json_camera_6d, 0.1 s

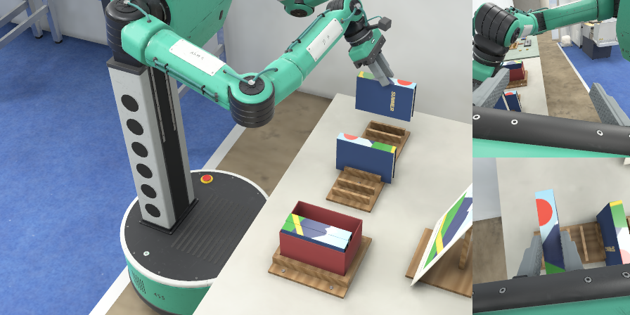R 387 -207 1859, 57 76 33, -46 62 -64, 25. L 275 -452 1975, -56 63 -54, -76 -13 63, 110. Base. Camera 1338, -8 -74 -67
{"right": {"position": [0.387, -0.207, 1.859], "rotation": [0.685, -0.213, -0.697, -0.457, 0.620, -0.638], "gripper": 0.025}, "left": {"position": [0.275, -0.452, 1.975], "rotation": [-0.328, -0.765, -0.555, -0.761, -0.134, 0.635], "gripper": 0.110}, "base": [0.000, 0.000, 0.000]}

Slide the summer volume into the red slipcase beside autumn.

{"right": {"position": [0.362, -0.188, 1.810], "rotation": [0.690, -0.206, -0.694, -0.458, 0.618, -0.639], "gripper": 0.000}, "left": {"position": [0.274, -0.451, 1.974], "rotation": [-0.330, -0.764, -0.555, -0.760, -0.134, 0.636], "gripper": 0.110}, "base": [0.000, 0.000, 0.000]}
